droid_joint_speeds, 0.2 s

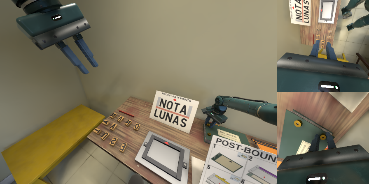R joints 84 49 -119 46 112 -64 68, 533 -503 51, 0 0 -100, 97 25 0, 25. L joints 142 46 -100 102 -47 88 -68, 379 133 513, 16 -33 -93, -75 57 -33, 24. Torso joints 441. Base. Camera 119 -2 591, 84 -2 -54, -2 -100 0

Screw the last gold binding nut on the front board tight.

[0.01, -0.02, -0.06, -0.03, 0.06, 0.01, -1.69, 0.77, 0.00, 0.01, 0.00, 0.02, -0.01, -0.01, 0.00, 0.79, 0.005, 0.000, 0.000, 0.00]
